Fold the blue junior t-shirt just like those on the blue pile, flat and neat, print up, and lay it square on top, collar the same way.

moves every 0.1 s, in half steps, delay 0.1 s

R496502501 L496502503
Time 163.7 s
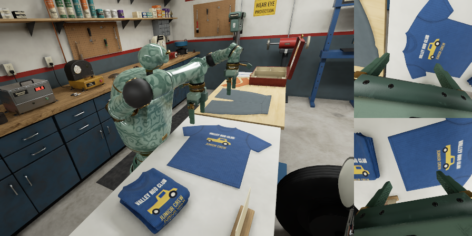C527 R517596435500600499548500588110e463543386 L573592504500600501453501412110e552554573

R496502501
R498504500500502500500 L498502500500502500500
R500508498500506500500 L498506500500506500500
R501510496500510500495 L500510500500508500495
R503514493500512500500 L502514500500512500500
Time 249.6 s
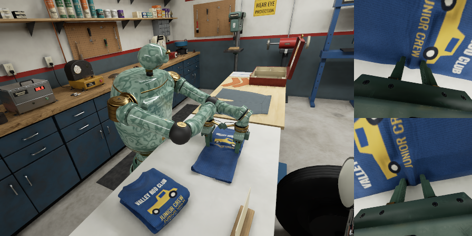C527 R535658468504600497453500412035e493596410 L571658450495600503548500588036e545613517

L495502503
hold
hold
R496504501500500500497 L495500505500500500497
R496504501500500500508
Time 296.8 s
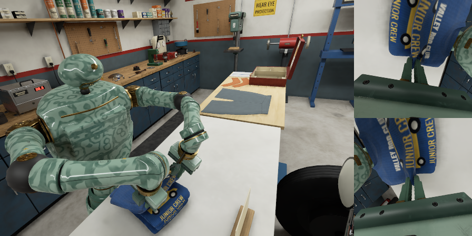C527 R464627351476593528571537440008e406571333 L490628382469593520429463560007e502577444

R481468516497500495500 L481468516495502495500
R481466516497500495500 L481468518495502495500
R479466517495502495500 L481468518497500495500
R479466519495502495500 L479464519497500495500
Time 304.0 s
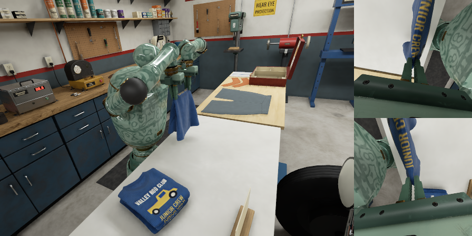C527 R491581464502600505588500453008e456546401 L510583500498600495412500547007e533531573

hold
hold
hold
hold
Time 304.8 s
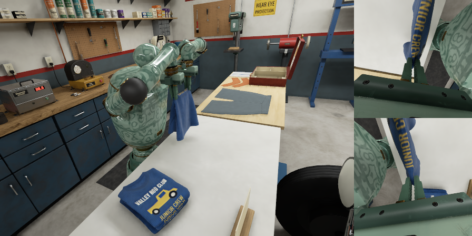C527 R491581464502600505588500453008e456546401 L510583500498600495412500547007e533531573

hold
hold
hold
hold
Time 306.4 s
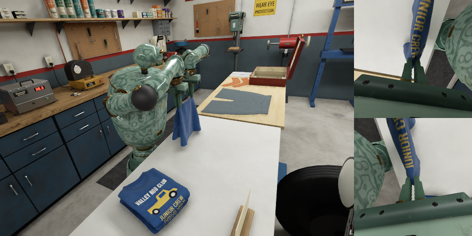C527 R496596469502600505588500453008e464553403 L514597505498600495412500548007e538540577

R506520507 L505520505
R505518505 L505516505
R505518503 L505516503
R507516503 L506514501
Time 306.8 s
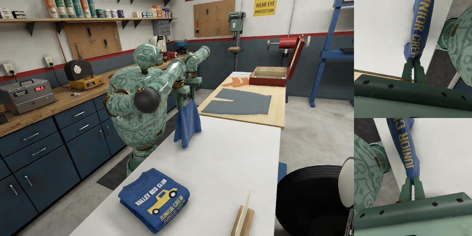C527 R497600470502600505588500453008e465556403 L516601506498600495412500547007e540543579

R508514500 L510514498
R514512497 L513512495
R517512494 L517510492
R521510494 L521508492
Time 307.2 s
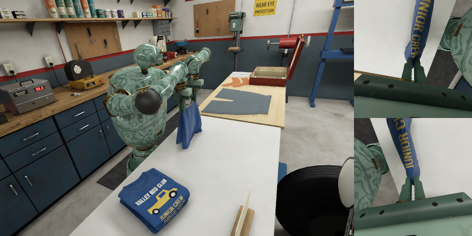C527 R500603469502600505588500453008e466557403 L519604506497600495412500547007e541546578

R523510491 L523510491
R523510491 L524510489
R524510489 L524510487
R524512489 L522510487
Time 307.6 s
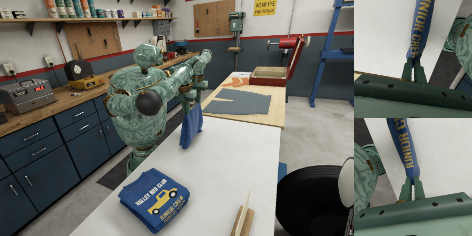C527 R506605467502600505588500453008e467558403 L525606503498600495412500548007e543548578

R522514489 L520512490
R519514492 L520514490
R519516492 L520516490500498500500
R518520490 L518518490
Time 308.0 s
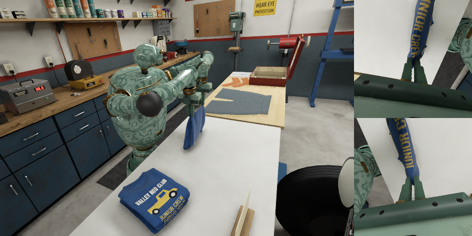C527 R511608464502600505588500453008e467559403 L530609500497600495412500547007e544551576

R518522490500500502500 L518520490500500502500
R518522490 L518522488501500504500
R519522492503502504500 L518524488503500504500
R518524490 L518524490
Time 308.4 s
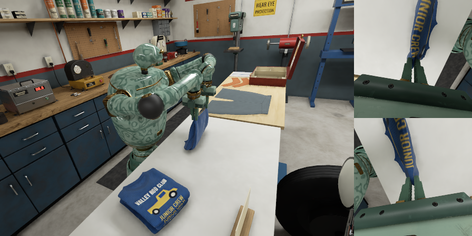C527 R516612461501600505588502453008e468562404 L535613498495600497412497547007e546555574

R518526490503500504500 L518524490501500504500
R518526490503498504500 L518526490501500504500
R518526490503500504500 L520526490503500504500
R518528490501500504500 L520526490503500504500
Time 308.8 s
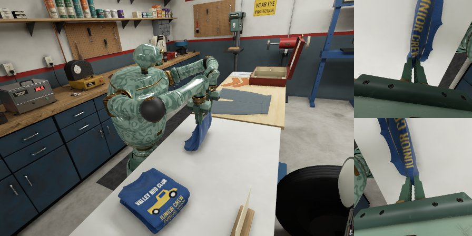C527 R521618459497600508588506453008e469565404 L539619495492600498412494547007e547559571

R520528490501500504500 L518526488501500504500
R521528492503500504500 L520528490501500504500
R520528490503500504500 L520528490503500504500
R520530490503500505500 L522530487503500504500
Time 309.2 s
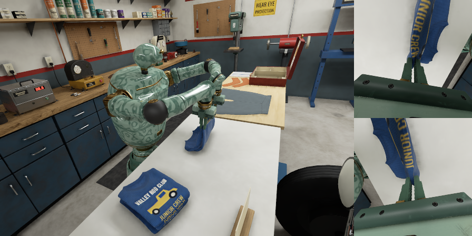C527 R526624456494599509588510453008e471568405 L544625493489599500412490547007e548563568

R520532490503500505500 L522530487501500506500
R520534490503500505500 L522532489501498506500
R522532487503500505500 L522532487503500505500
R520532488503500505500 L520532488503500505500
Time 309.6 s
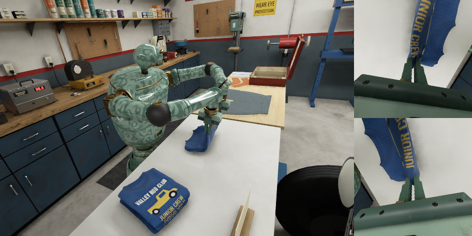C527 R531631453489599512587515454008e474572407 L550632490484599503413485547007e549568563

R520532490503500504500 L520532488503500505500
R521532492503500504500 L520532490503500504500
R518532490503500505500 L520530490501500504500
R516530490 L520528490501500504500
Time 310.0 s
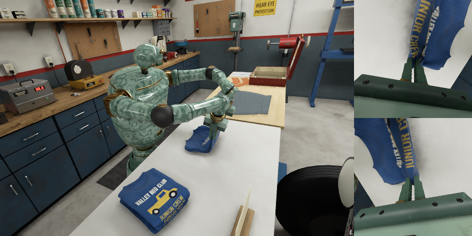C527 R537638451485598514587520454008e477576411 L555639487480598505414480546007e550573557

R516528490500502502500 L518528490
R514526491501502504500 L516526490502500502500
R514526491503500504500 L516524490
R514528491 L519528492500498502500
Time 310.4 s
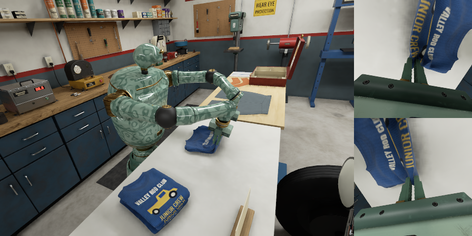C527 R541643448481597516586524454008e480579415 L560644484477597507414477546007e549578552

R514528491500500502500 L519528492500500502500
R514526491500500502500 L517526492500500502500
R512526491500500502500 L516524490500500502500
R509524492500500502500 L515524493502500502500
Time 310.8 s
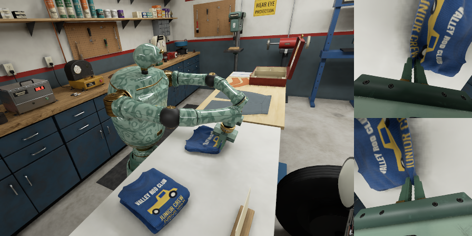C527 R546649445480596517585526454008e484583421 L564650482475597507415474546007e548582547

R507522493500500502500 L513522493
R503520493500500502500 L511518494500500500500
R497516496500500502500 L509514496
R489510498500500502500 L504510499500500500500
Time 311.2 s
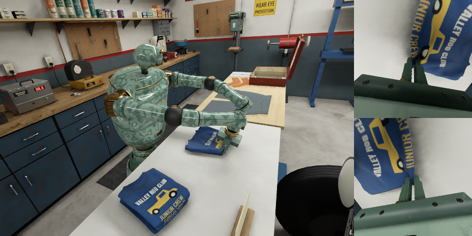C527 R550654443477596518585528455008e487586429 L568655480473596509415472546007e546586541

L500506502
R480500504 L496504503
hold
hold
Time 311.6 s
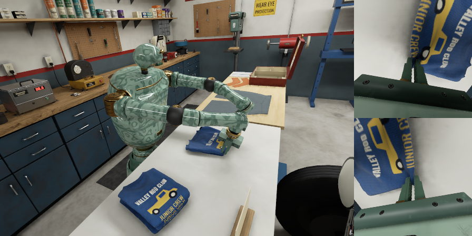C527 R550655443477596518584529455008e489588434 L569656480473596509415472546007e545587538

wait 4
L493502506
hold
hold
hold
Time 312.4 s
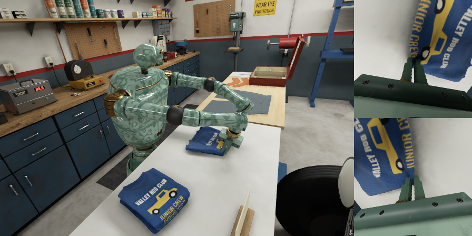C527 R550655443477596518584529455008e489587434 L569656480473596509415472546007e545588539

R479502508500496500508 L496500503500500498508
R484500501499500496515 L498498502500500498516
R487496499 L498496502498500498500
R487496497497502496507 L498496500497500496507
